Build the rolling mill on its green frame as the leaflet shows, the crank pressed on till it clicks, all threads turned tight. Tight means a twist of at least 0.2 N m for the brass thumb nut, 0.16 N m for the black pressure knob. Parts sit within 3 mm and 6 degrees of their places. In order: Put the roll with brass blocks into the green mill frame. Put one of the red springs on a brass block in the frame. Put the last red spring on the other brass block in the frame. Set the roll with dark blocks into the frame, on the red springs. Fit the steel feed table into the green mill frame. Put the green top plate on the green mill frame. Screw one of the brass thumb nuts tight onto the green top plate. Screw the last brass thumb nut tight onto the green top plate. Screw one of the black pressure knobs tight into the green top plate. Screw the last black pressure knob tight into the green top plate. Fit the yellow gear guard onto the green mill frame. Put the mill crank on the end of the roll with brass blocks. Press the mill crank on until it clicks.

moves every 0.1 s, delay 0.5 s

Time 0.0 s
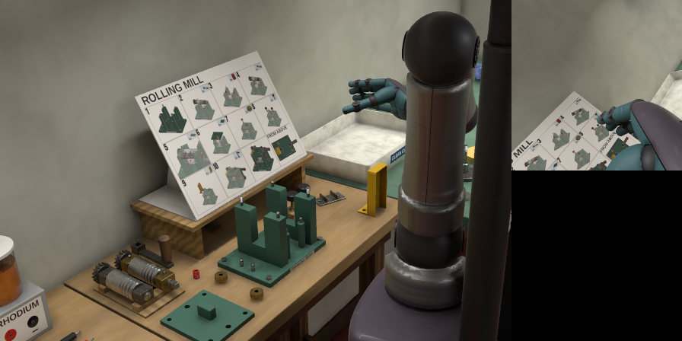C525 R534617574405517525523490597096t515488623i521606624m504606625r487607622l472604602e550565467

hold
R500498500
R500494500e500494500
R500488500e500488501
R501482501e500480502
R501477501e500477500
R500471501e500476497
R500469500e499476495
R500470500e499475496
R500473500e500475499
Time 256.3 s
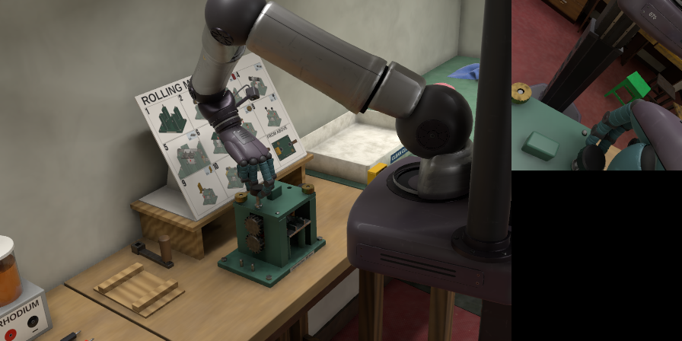C525 R482658558500600500569500428026t515526624i524568626m506568625r490540565l479539559e481556507

R502500500500565500500r500500497l500500498
R502499500500569501500
R502499500500570501500t501512497m500495498r500501497l500500498
R502499500500571500500t502513497
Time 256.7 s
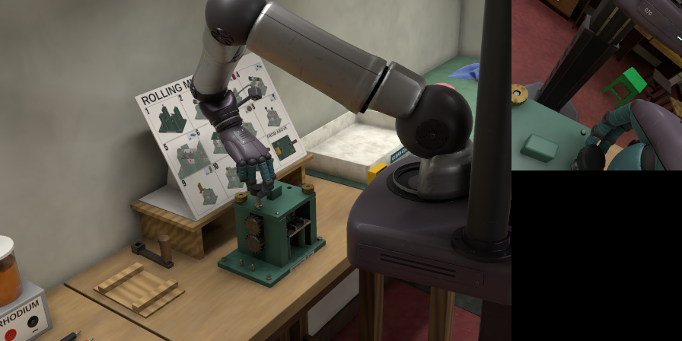C525 R482658558500600500558500419025t515527624i524567626m506567625r490540562l479540555e482557510

R501500500500571500500t502515496i499492498m500494498l500501498
R501499500500571500500r499501499
R501499500500571500500e508477478
R501499499500571500500r500502499l500501500
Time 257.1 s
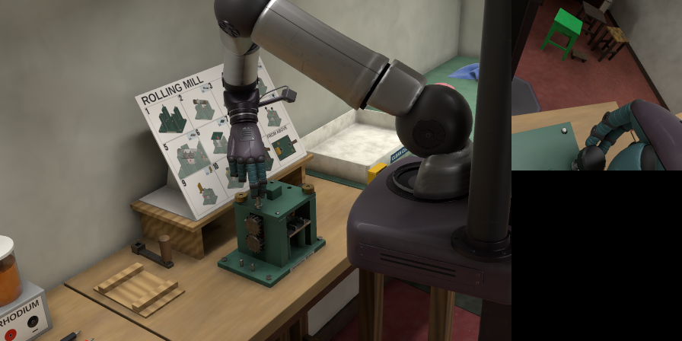C525 R482658558500600500486500401025t514526624i524566625m506567625r490540559l479540553e486553517

R501499499501570500500
R501499499501570500500e506479455
R501499499501570500500
R501499499501571500500e503488442
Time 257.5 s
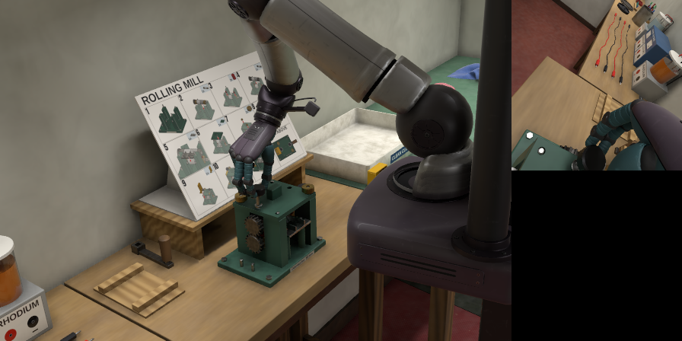C525 R482658558500600500416500446025t514526624i524566625m506567625r490541556l478541551e491546513

R501499499501571500500
R500499499501571500500
R500499499500571500500t504515496r499500500
R500499499500571500500
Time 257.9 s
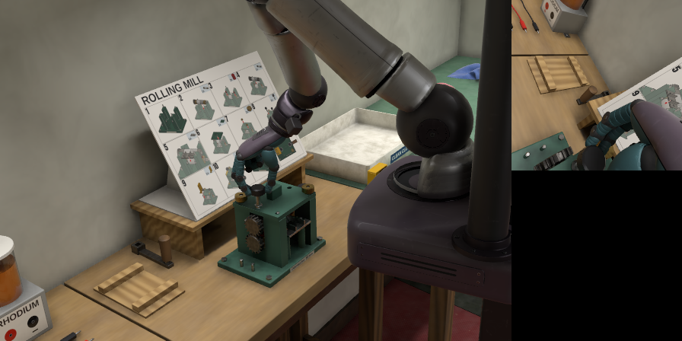C525 R483658558500600499404501528025t514526624i524566625m506566625r490543556l478542551e493538499

R500499500500571500500e492511482
R499500499500570499500
R499499500500570499500
R499499500500570499500e476526517
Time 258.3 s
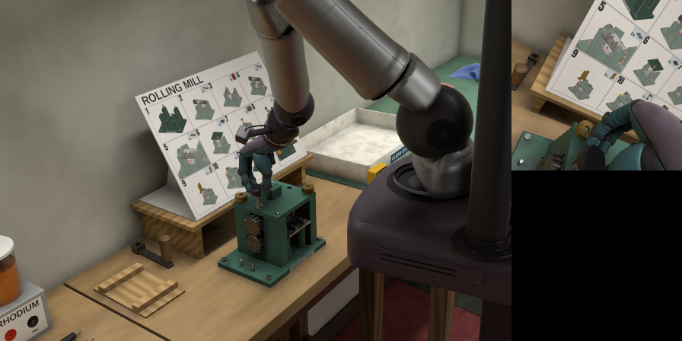C525 R483658558500600500459500591025t514526624i524566625m506566625r490543556l478542551e494536481

R499500500500571499500
R499500501500571500500
R499500501499570500500
R499499502499570500500
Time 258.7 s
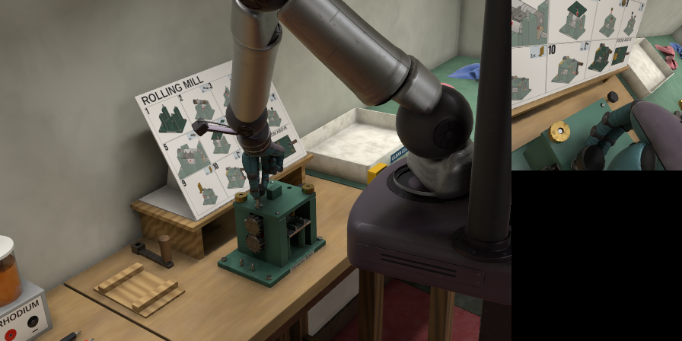C525 R483658558499600500542500591025t516526624i524566625m506566625r490543556l478542551e490540477

R500499502499570500500
R500500502499570500500
R501500502499565500500t501515496
R501499502499556500500
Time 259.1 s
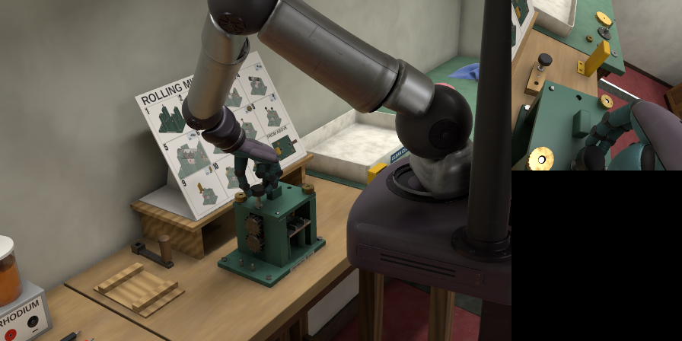C525 R483658558500600501596500527025t516526624i524566626m506566625r490543556l478542551e482550487

R501499502500541501500
R501499502500523501500
hold
Rt502510498i498494499m500497499
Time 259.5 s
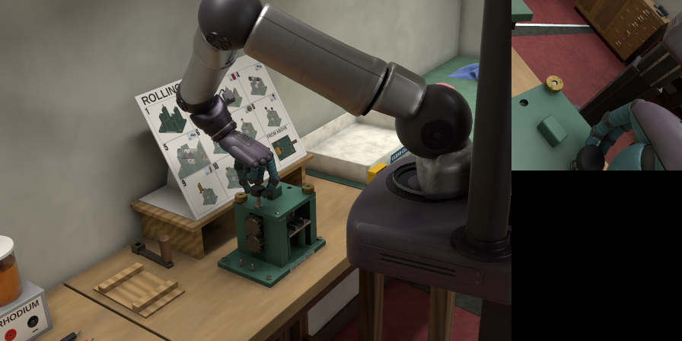C525 R482659558500600500584500446025t516526624i524566626m506566625r490543556l478542551e480557503

hold
Ri498493498
hold
hold
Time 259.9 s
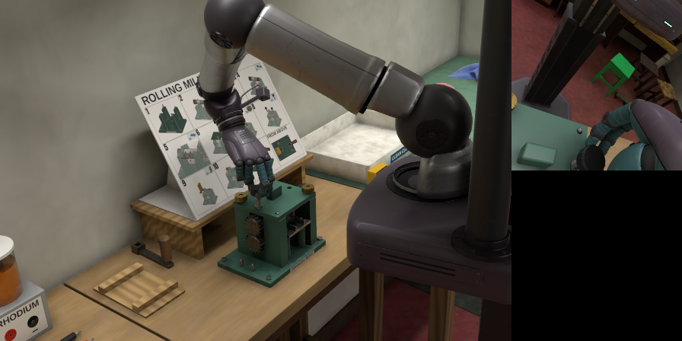C525 R482658558500600500552500414025t515526624i524566626m506566625r490543556l478542551e481558509

hold
R501499501
hold
Rt502512497i499492498m500494498
Rt502513497i499491498
Rt502514497i499490498m500493498
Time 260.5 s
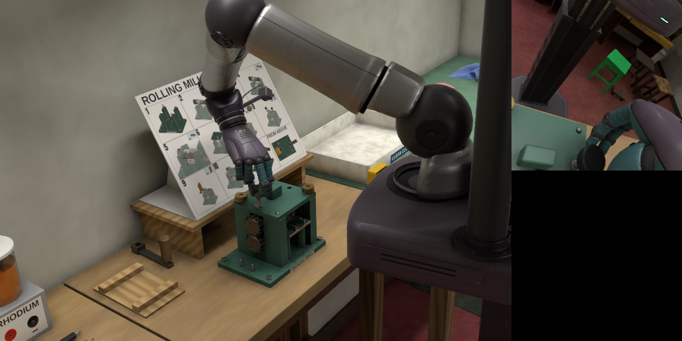C525 R482658558500600500551500414026t515526624i524568626m506568625r490543556l478542551e481558510

Rt502510497i499493498m500495498
Rt500503499i499497499m500498499
Rt500499500i500501500m500501500
Rt500497500i500503500m500503500
Rt500495500i500505500m500505500
Rt500493500i500506499m500506500r500498504l501498503
Rt500496500i500504499m500504500r500499504l500499503
Ri500501500m500501500r500498507l500499504
R501499500500498500500l500499502
R501499500500486500500r500499505l501498504
R501500499500471500500r500500502
R501500499500453500500r500500502
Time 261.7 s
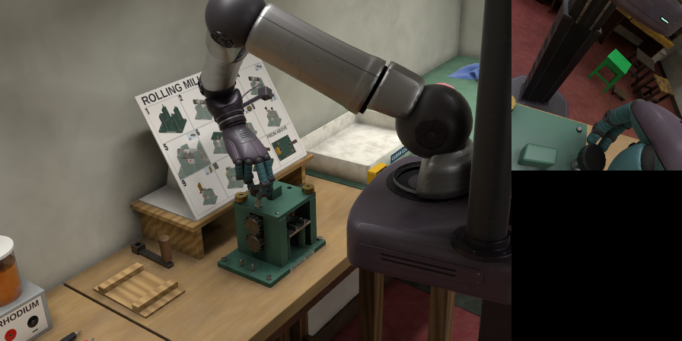C525 R482658559500600500551500414038t515521624i524574625m506574625r490541558l478541553e481558510

R501500499500441500500l501500502
R501499499500434500500
R501499499500432500500l500500501
R501499499501431500500
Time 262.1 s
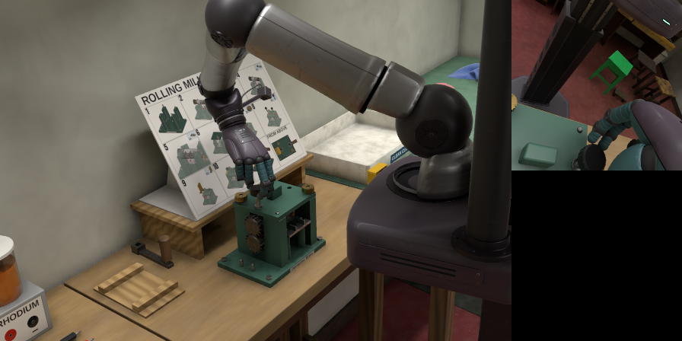C525 R482658559500600500558500419039t515520624i524574626m506574625r490540564l478539557e480558508

R501499500501430500500
R501499499501430500500
R502499499501430499500
R502499500501430500500
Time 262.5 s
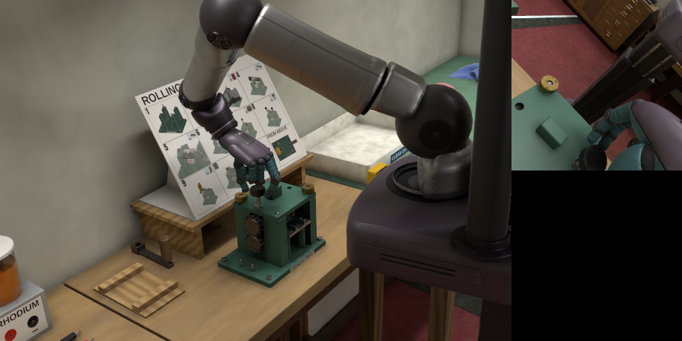C525 R482658558499600499597500475039t515520624i524574626m506574625r490540566l479539559e480554494

R502499500500430500500
R502499500500431500500
R502499500500431500500
R502500499500431501500e507490516
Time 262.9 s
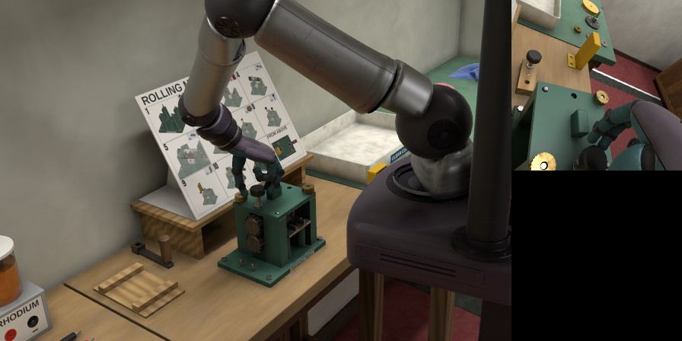C525 R482658558499600500584501555039t515520624i524574626m506574625r490540566l478539559e487545480

R502500499500430501500
R502500498500430501500
R503500498499431501500
R503499499499431501500e499507557
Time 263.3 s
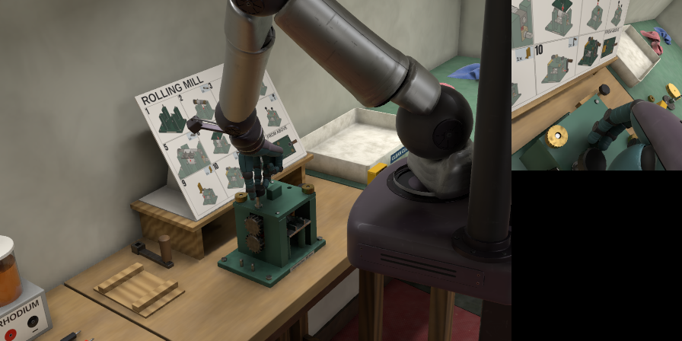C525 R482658559501600499515500599039t515520624i524574626m506574625r490540566l478539559e494537478

R503499499499431501500
R503499500499431501500
R504499500499431501500e494522547
R504499501498430501500e492525540
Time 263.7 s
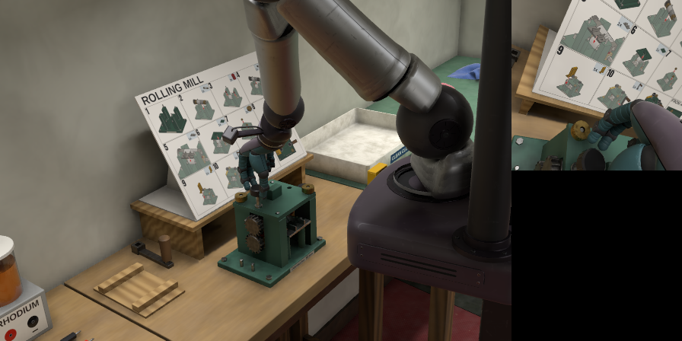C525 R482658559501600501436500577039t515520624i524574626m506574625r490540566l478539559e494536490

R504500500498430500500e490527533
R503500500499431500500e490526525
R502500501499431500500
R502499501499431500500
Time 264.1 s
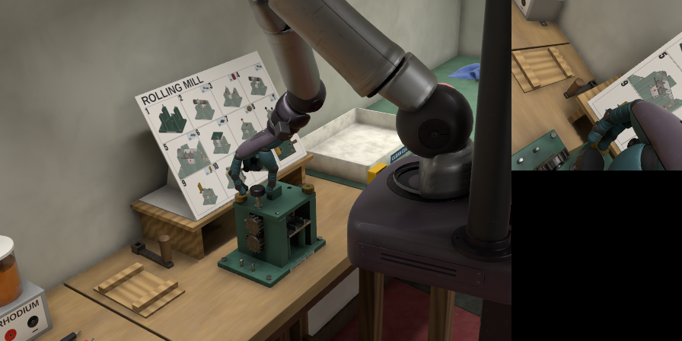C525 R482658558501600501400501505039t515520624i524574626m506574625r490540566l478539559e493541507

R501499501499431500500
R501499500499431500500
R500500500500433500500
R500500499500441500500
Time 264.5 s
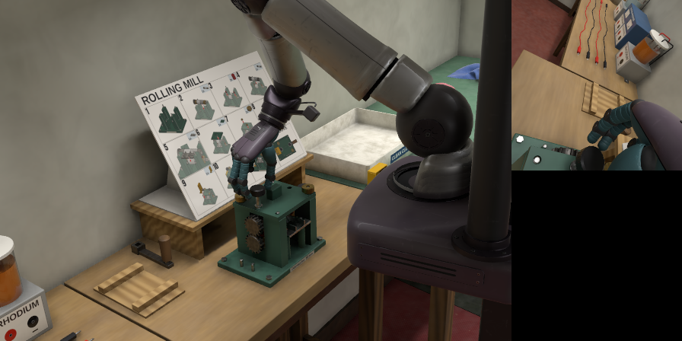C525 R482658558500600501430501429039t515520624i524574626m506574625r490540566l478539559e489549516

R501499500500452500500
R501499500500470499500
R501499500500485499500
hold
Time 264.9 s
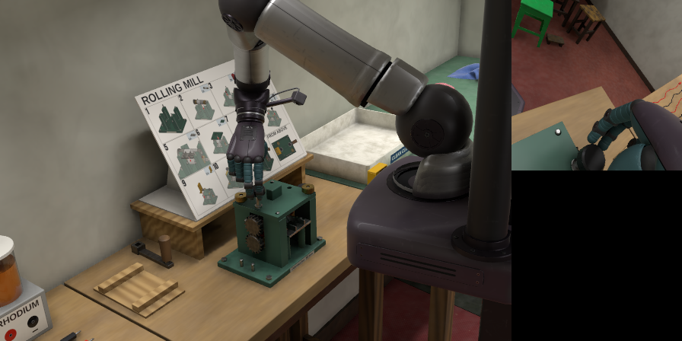C525 R482658558500600500506500400039t515520624i524574626m506574625r490540566l478539559e484555515

hold
hold
hold
hold
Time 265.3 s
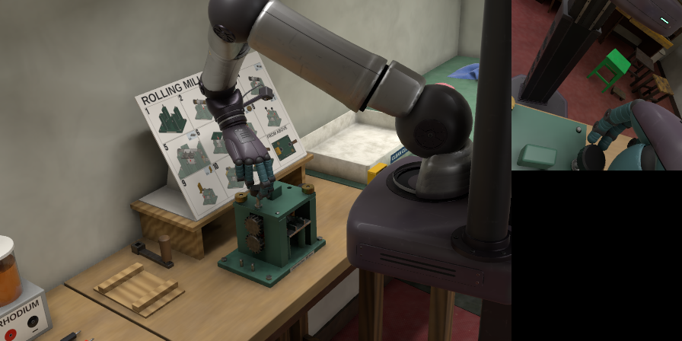C525 R482658558500600500556500417039t515520624i524574626m506574625r490540566l478539559e482557510

R501500499
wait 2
Rt500504500i500494500m500495500
hold
Rt500504500i500494500m500495500
Rt500504500i500494500m500495500
Ri500499500m500495500
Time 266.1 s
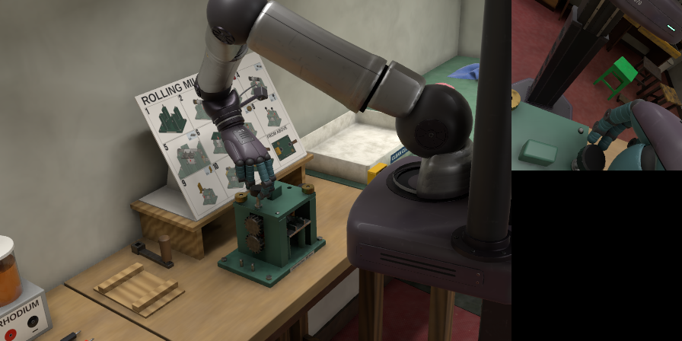C525 R482658558500600500557500418039t515520624i524574626m506574625r490540566l478539559e482557510

Rt500504500m500498500
Rt500502500i499495499
Rt501507498i499492498m500496498r500501498l501501498
Rt501508498i499491498m500494498r500500497
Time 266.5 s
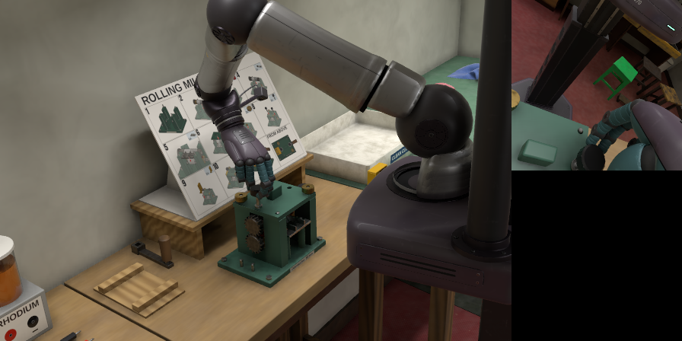C525 R482658558500600500557500418028t515524624i524568626m506568625r490540566l478539559e482557510

Rt501510498m500494498l501501497
R502499500500508501500t501511498i499491498r500500497
R502499500500522501500t501513497m499494498r500500497l501500498
R502500500500540500500l500500498
R502500500500555500500t502510497i498492498r500500497l500500498
R502500500500566500500t502508498i498494498m500496498l500500498
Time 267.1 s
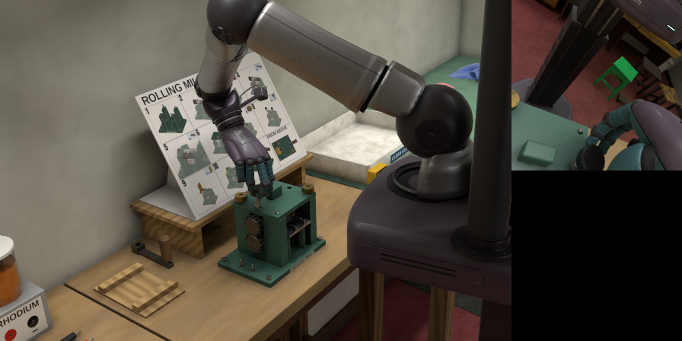C525 R482658558500600500557499418025t515526624i524567626m507566625r490540563l479540557e482557510

R502499500500571500500t503510497i499493498r500501497l500501498
R502499500500572500500t503512497i499493498m500496498l500501498
R502499500500572501500t503514497i499492498m500495498r500501498l500501498
R502499500500572501500r500501498
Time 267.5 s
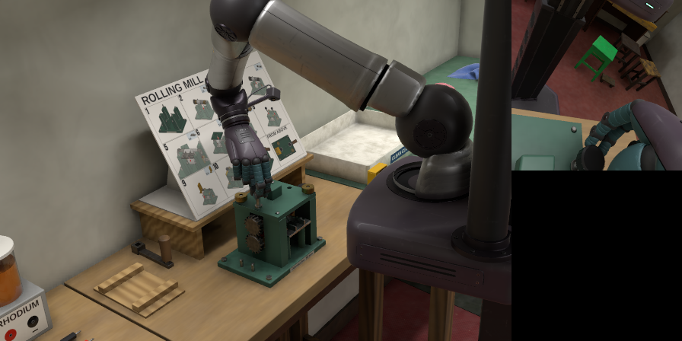C525 R482658558500600500521500402024t514526624i524566626m506565625r490540560l479540554e484556514

R502499499500573500500l500501499
R502499499500573500500r500501499e508476470
R502499498500573500500
R502500498501572500500
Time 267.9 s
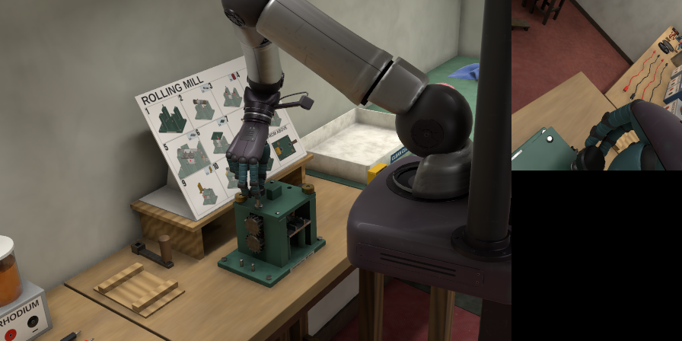C525 R482659558500600500440500420025t514526624i524566625m506565625r490541557l478541552e489550517

R502500498501572500500e504481447
R502499498500572500500
R501499498500573500500e501492438
R501499498500573500500
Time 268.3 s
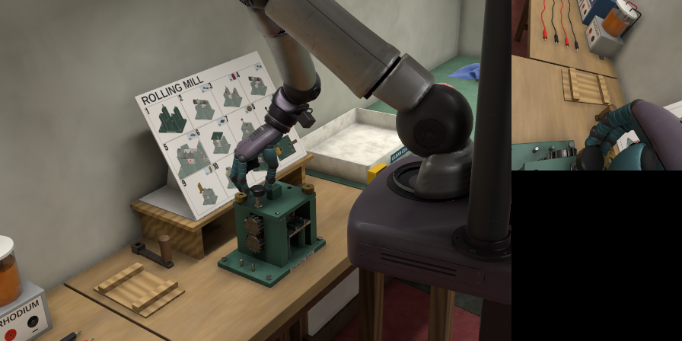C525 R482659558500600499400500495024t514526624i524565626m506565625r490542556l478542551e492542508

R501499498501573499500t504514496m500496499r499501500
R500499498500572499500
R500500498500572499500e491513478
R500500498500572499500
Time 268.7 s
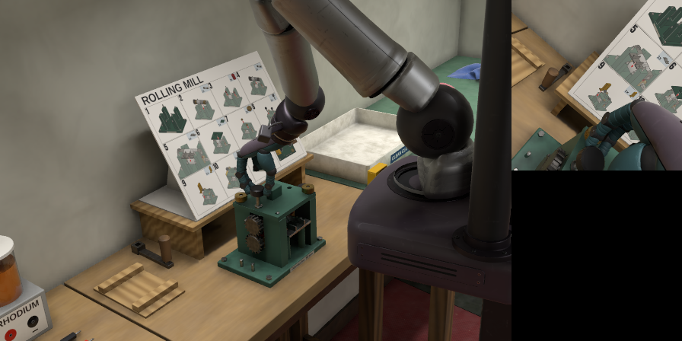C525 R483659558500600499431500573024t514525624i524565625m506565624r490542556l478542551e494536491

R499499498500573499500
R499499498500573499500e475526517
R499499499499572500500
R499499500499572500500
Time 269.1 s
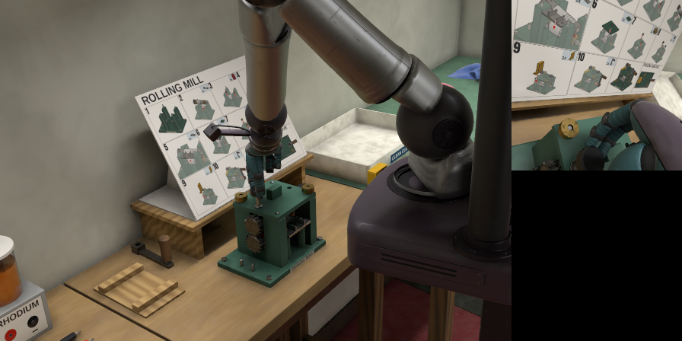C525 R483659558499600500512501599024t514525624i524565625m506565625r490543556l478542551e493538477

R499500500499572500500
R499500501499572500500
R500499501499572500500
R500499501499565500500
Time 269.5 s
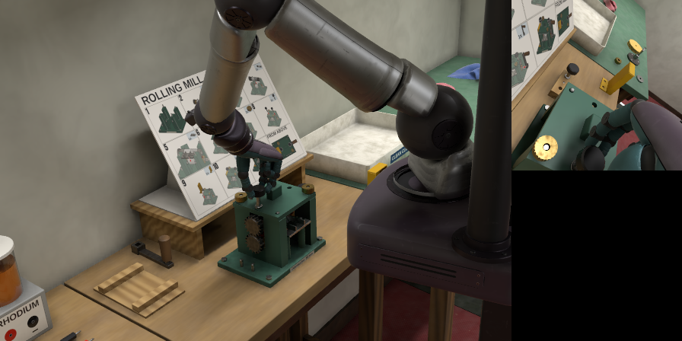C525 R483659558500600501584500554024t514526624i524566626m506565625r489543556l478542551e485546481

R501499501499553500500
R501499501499542500500t506513497i498491497
R501499500499537501500
R501499500499529501500
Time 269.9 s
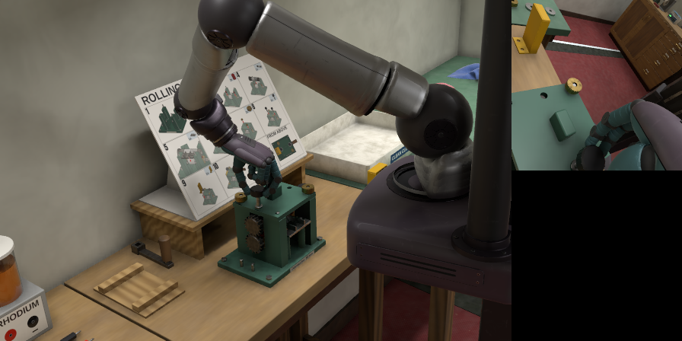C525 R482659558500600501596500471024t514526624i524566626m506565625r489543556l478542551e479555496

hold
hold
R500499499500502500500t508513497m500493497
hold
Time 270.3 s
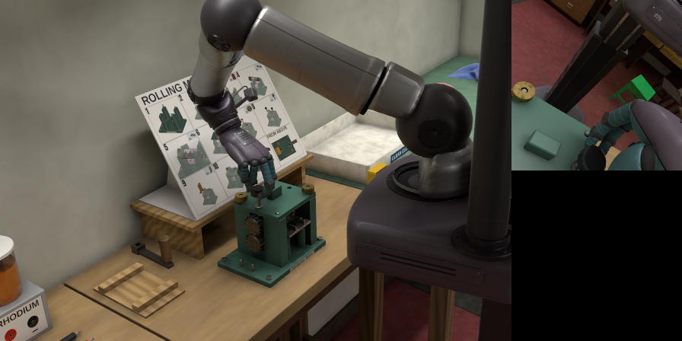C525 R483659558501600500564500423024t513527623i525565625m506566625r489543556l478542551e480558507

hold
hold
Rt503507499i499495499m500497499
Rt499500500i500499500m500501500
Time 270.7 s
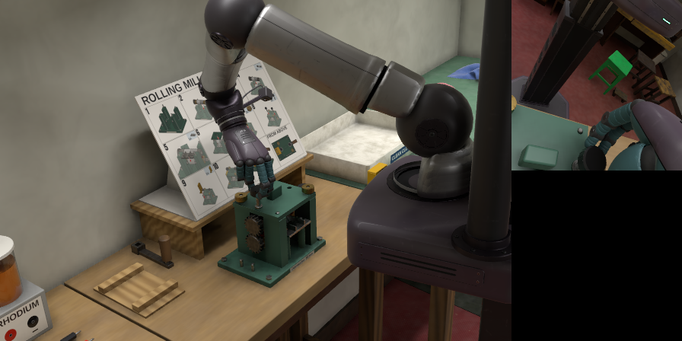C525 R483659558500600500552500414024t513527623i525565625m506567625r489543556l478542551e481558509

Rt500498500i500502500m500503500
Rt500496500i500504500m500504500
Rt501495500i500507500m500506500r500499502l500499501
Ri499506500r500498504l501498505
Rr500499503l500499503
Rr500499506l501499505
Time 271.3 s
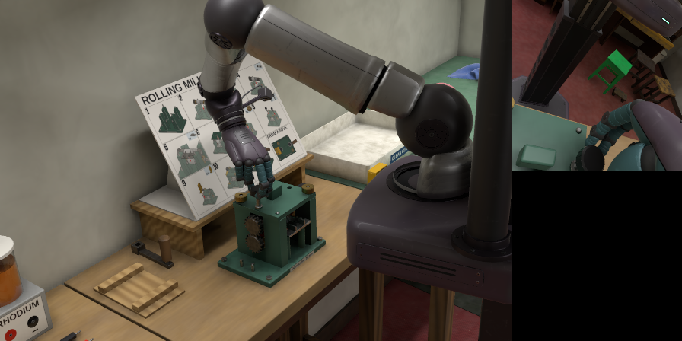C525 R482659558500600500552500414027t513525624i525567626m506567625r489543556l478542551e481558509

R501500500500493500500l501499504
R501500500500479501500r500499505
R501500499500461501500r500500502l501499502
R501499499500445500500r500500502
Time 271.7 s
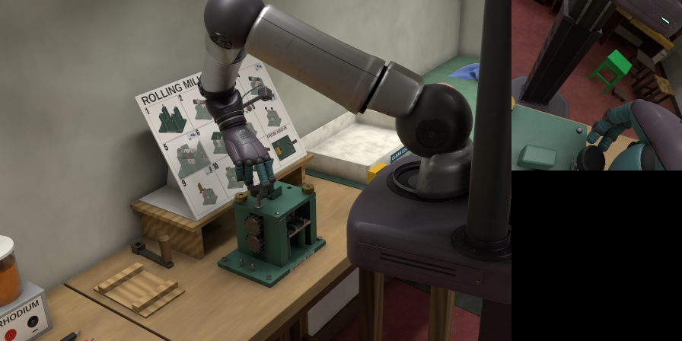C525 R482659558500600500551500414038t514520624i524574625m506573625r490541560l478540554e481558509

R501499499500435500500l500500501
R501499499500431500500
R500499499500429500500
R501499499501429499500
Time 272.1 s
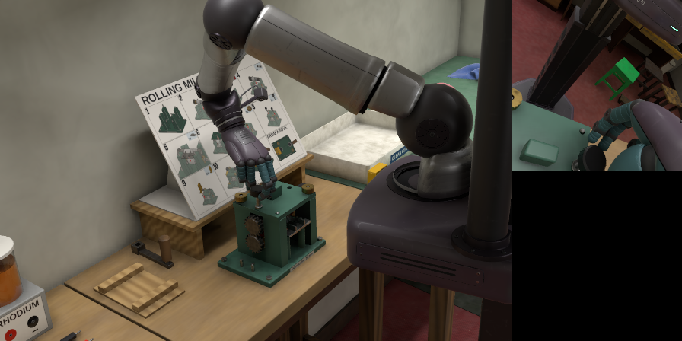C525 R482659558500600500568500427039t514520624i524574625m506573625r490540565l479539558e480558506

R501499499501434499500
R501499499501443500500
R501499500500459500500
R501500500500477500500
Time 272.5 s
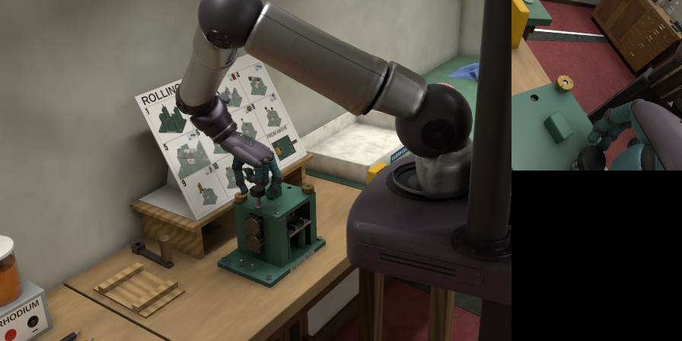C525 R482659558499600499600501498039t514520624i524574625m506573625r490540566l478539559e481553491

hold
hold
hold
hold
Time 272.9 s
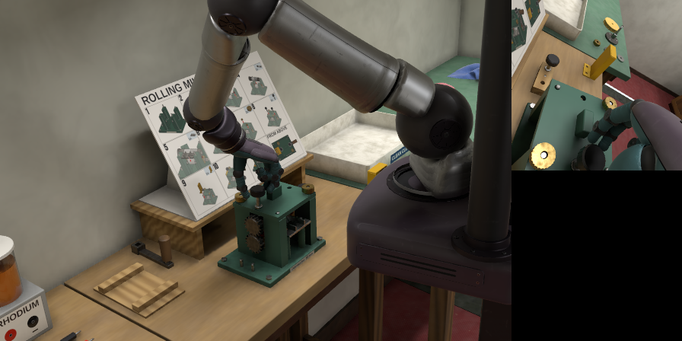C525 R482659558500600499578500563039t514520624i524574625m506573625r490540566l478539559e486545480

hold
hold
R503499501
hold
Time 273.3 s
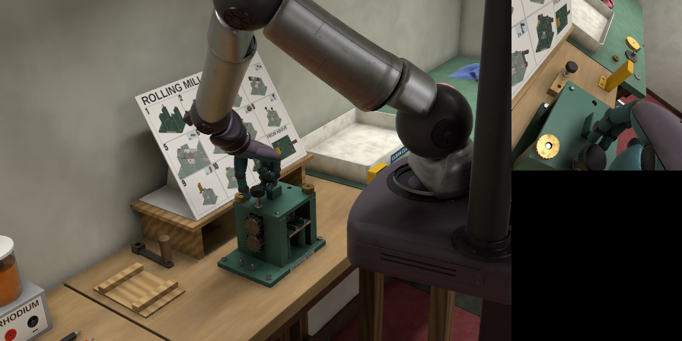C525 R482659558500600500572500569039t514520624i524574625m506573625r490540566l478539559e487544479

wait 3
R501500501
R500500501t501504501i500495500m500496501
hold
Rt501504500i500495500m500495500
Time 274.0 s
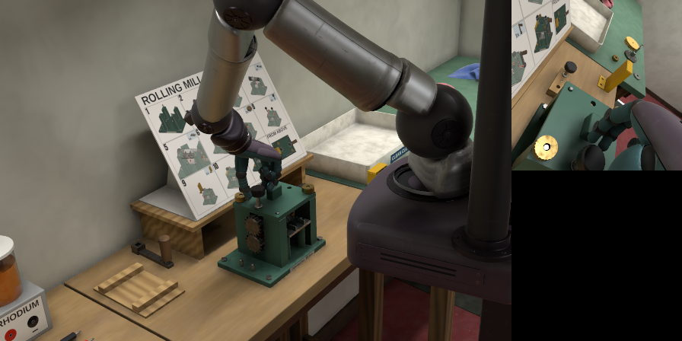C525 R483659558500600500572500569039t514520624i524574625m506573625r490540566l478539559e487544479

Rt500505500i500495500m500494500
Rt500505500i500495500m500494500
Ri500499500m500500499
Rt500505499i499496499m500496498
Rt501518494i499490497m500490496r500500498l500501498
Rt503529489i498484495m500484494r500500497l501500497
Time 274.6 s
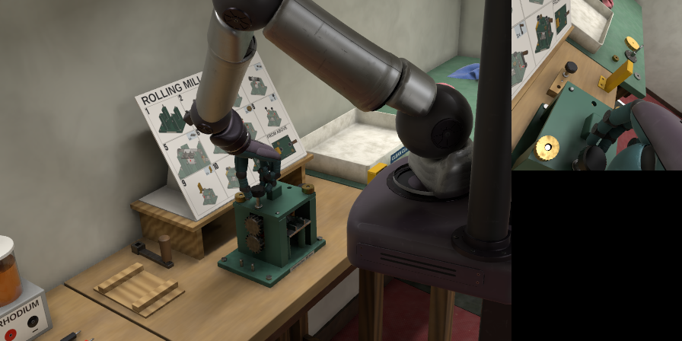C525 R482659558500600500572500569030t515524624i524569626m506569626r490540566l478539559e487544479

Rt504532487i498482494m499483493l501501497
R501499501500501500500m499482493r500500497l501501497
R501499501500511500500r500500497
R501499501500523500500l500500498
R501499501500531501500r500501497l500500498
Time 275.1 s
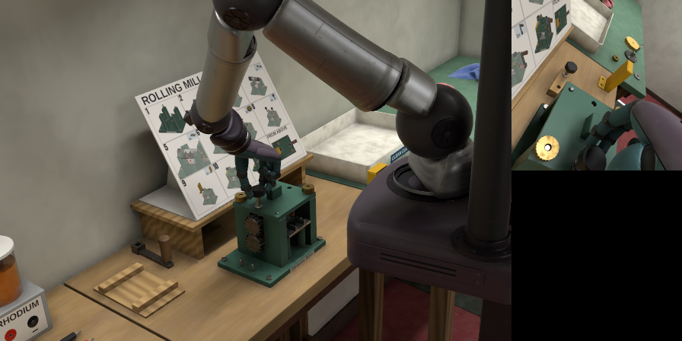C525 R482659558500600500572500569024t515528624i524566625m506567625r490540565l478539558e487544479

R502499500500534500500
R502499500500535500500t509532487m500481492r500501497l500501498
R502499499500535500500
R502499499500536501500t513532487r500501498l500501498
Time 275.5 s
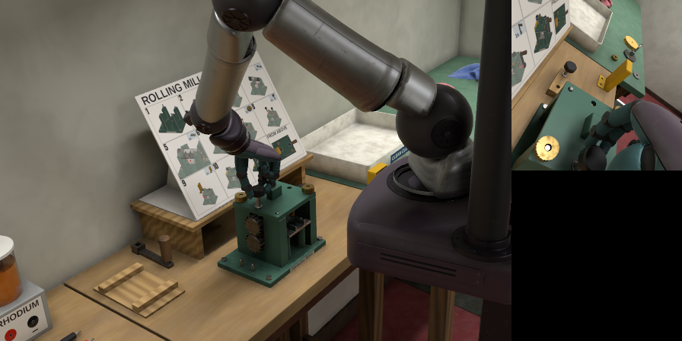C525 R482659558501600500577500564022t514528624i525565625m505566625r490540561l479540555e485546480

R502499499499534501500
R501499499499524500500t517532487m497479491r500501498
hold
Rt519532487i495484495m499482492r500501499
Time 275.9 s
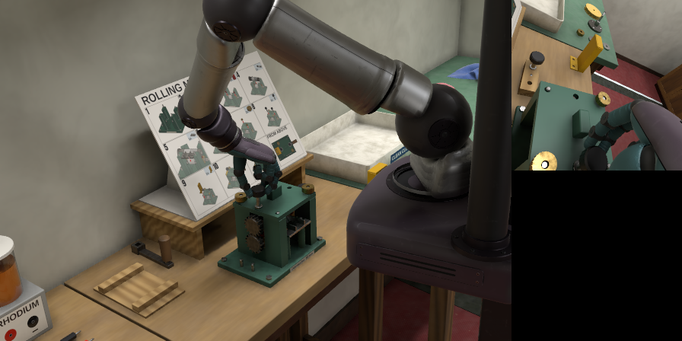C525 R482659558501600500596499529022t509529624i526563625m507567626r490541558l478541553e482551486

hold
R501499500500501501500t520532486i495483494
hold
hold
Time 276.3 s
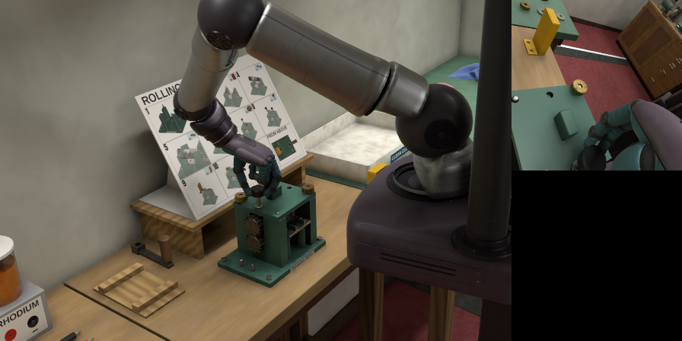C525 R482659558501600500600499495020t507529623i526564625m506566625r490542556l478542551e480554491

R501499501t513525491i496486495m499486494
Rt504509498i498495499m500495498
Rt499499500i500501500m500501500
Rt500497500i500503500m501503500
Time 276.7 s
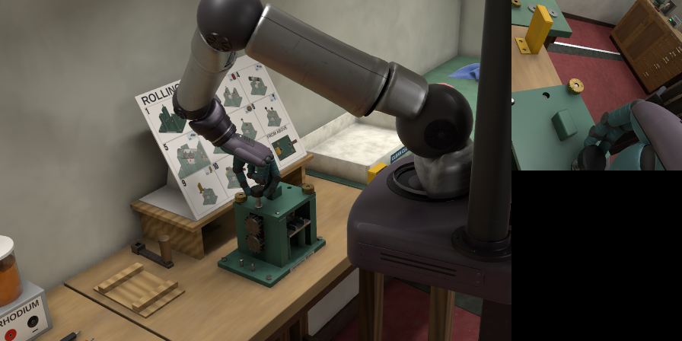C525 R482659558500600500600500494021t511529624i526565626m506566626r490543556l478542551e480554491

Rt500495500i500505500m500504500
Rt502491500i499509499m500508499r500498504l500499504
Rt503493500i498507499r500499504l500499503
Rt503496501i499503500m500502500r500498507l501498506
Rt502500500i499500500m500499500l500500503
Rt501501500r500500503l500500503
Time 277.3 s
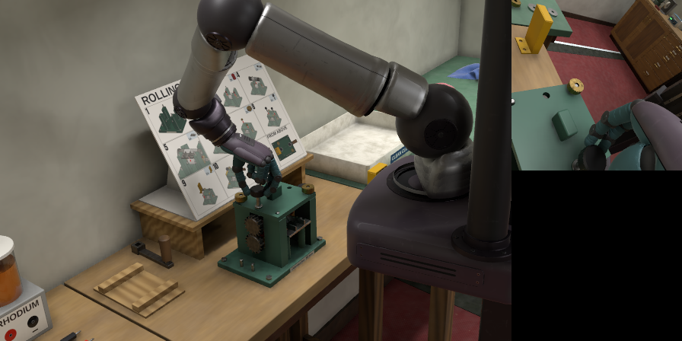C525 R482659558500600500600500493029t511526624i526569626m506570626r490543556l478542551e480554491

Rr500500502l500500502
Rr500500502
hold
Rr500500502l501500501
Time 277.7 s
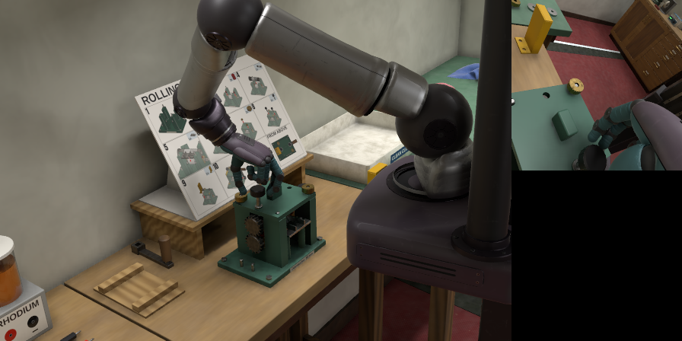C525 R482659558500600500600500493041t514519624i524575625m506575625r490541563l478540557e480554492

R502498500
R502493500l501499501
R502486500
R501480500
R501479501
R501485501
hold
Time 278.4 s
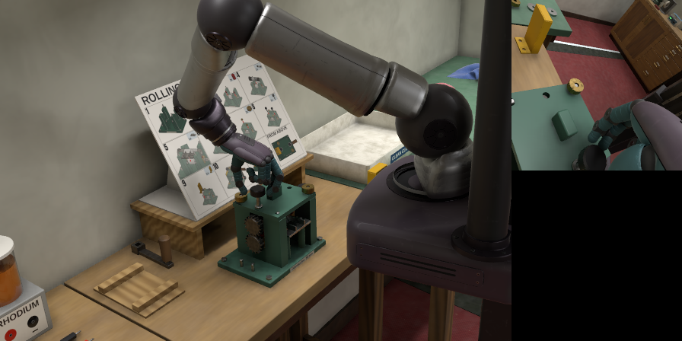C525 R482658558500600500600500493039t514520624i524574625m506574625r490541566l479540559e480554491

R502498500
hold
hold
R505497507500498500500t501499500m500501500
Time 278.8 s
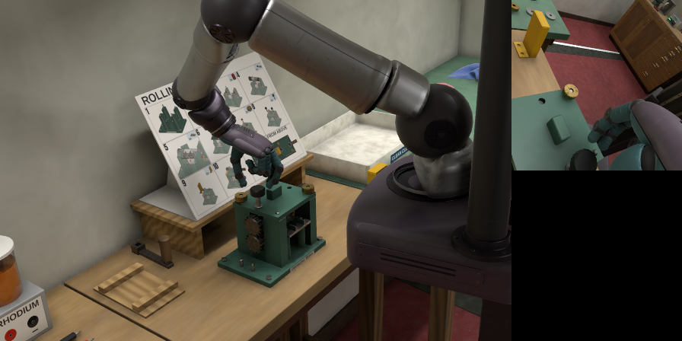C525 R482652558500600500600500493039t514520624i524574625m506574625r490541566l479539560e482550490

R509495515501495501500
R514496524505489504500
R518500529512482508500
R522505531522477512500
